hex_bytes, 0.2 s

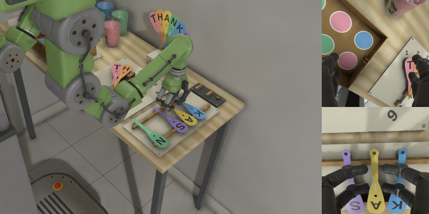R 119 857 932, 0 100 0, 69 0 72, 21, tips 18 -19 130, 18 18 131, -18 18 131, -18 -18 130. L -250 759 1188, 21 96 18, 97 -20 -11, 126, tips 18 74 147, 18 -74 147, -18 -74 147, -18 74 147. Base. Camera 1671, 6 68 73, 100 -9 0

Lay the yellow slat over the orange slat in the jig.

7F97FF7FD80C80980FD4B800800800800800800800800800800800800800800800800800800000800800800800800800800800800800800800800800800
